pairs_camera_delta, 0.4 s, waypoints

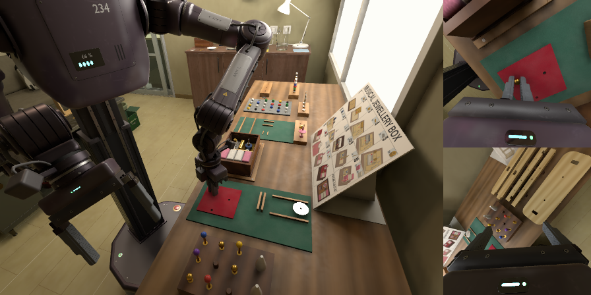R -167 148 355, 51 83 22, -83 54 -13, 110. L -28 143 698, 5 80 59, 61 44 -66, 12. Base. Camera 550, -5 -81 -59

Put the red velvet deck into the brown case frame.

R: position x=+0 y=+0 z=+0 rotation rx=-0.1 ry=+0.0 rz=+0.0 | L: position x=-1 y=-12 z=-8 rotation rx=+0.0 ry=+0.0 rz=+0.0 grip=-12 | base forward=+0 left=+0 turn_left=+0.0
